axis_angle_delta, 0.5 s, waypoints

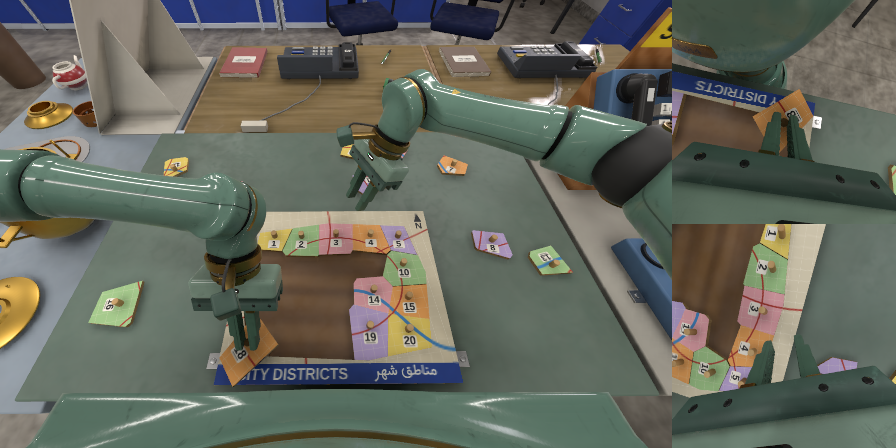R 501 -45 72, -18 35 -92, 89 46 0, 29. L 228 135 73, -57 1 -82, 0 100 1, 10. Base. Head 0 57. Camera 161 0 500, 54 0 -84, 0 -100 0

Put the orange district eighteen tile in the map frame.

right position: 13.7 0.5 0.0; rotation: 0.16 0.00 -0.99 47.9
left position: 2.0 -9.3 0.0; rotation: -0.02 -0.01 1.00 36.5; gripper: 0.0
base: 0.0 0.0 0.0
